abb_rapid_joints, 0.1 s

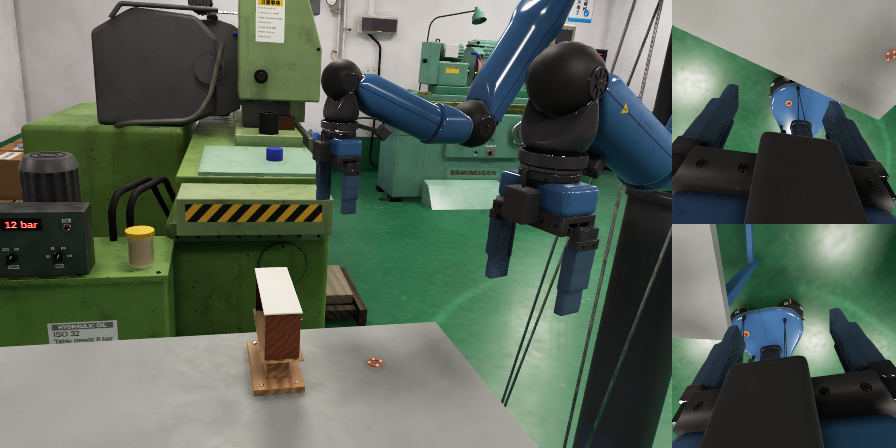R joints 1 25 86 0 -111 -1, 574 -228 1050, 0 0 -100, 0 -100 0, 94. L joints 6 28 87 0 -115 -6, 585 269 1084, 0 0 -100, 0 -100 0, 94. Torso joints 845. Camera 1055 667 1322, -45 -84 -30, -89 46 5
T_ROB_R: MoveAbsJ [1.4,24.6,86.4,0.0,-111.0,-1.4], vmax, fine, tool0;
T_ROB_R: g_MoveTo 94.0;
T_ROB_L: MoveAbsJ [6.0,28.3,86.7,0.0,-114.9,-6.0], vmax, fine, tool0;
T_ROB_L: g_MoveTo 94.0;
Set_torso [845.0];

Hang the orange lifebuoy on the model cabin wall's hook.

T_ROB_R: MoveAbsJ [1.4,24.6,86.3,0.0,-110.9,-1.4], vmax, fine, tool0;
T_ROB_L: MoveAbsJ [6.0,28.3,86.5,0.0,-114.9,-6.0], vmax, fine, tool0;
